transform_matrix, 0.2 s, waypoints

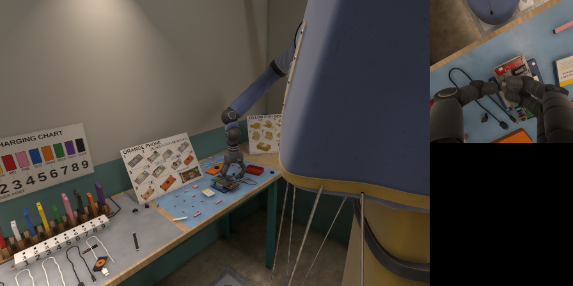R 431 -475 49, 0 0 -100, 85 52 0, 12, tips 0 -18 159, 15 17 160, -15 17 160. Base. Camera 155 648 676, 30 -89 -33, -95 -30 -5
matrix: -0.523 0.852 0.002 0.431 0.852 0.523 -0.001 -0.475 -0.002 0.001 -1.000 0.049; gripper: 0.012; thumb: 0.000 -0.018 0.159; index: 0.015 0.017 0.160; middle: -0.015 0.017 0.160
base: 0.000 0.000 0.000

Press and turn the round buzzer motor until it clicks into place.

matrix: -0.447 0.894 0.001 0.431 0.894 0.447 0.000 -0.475 -0.001 0.001 -1.000 0.049; gripper: 0.011; middle: -0.015 0.016 0.161
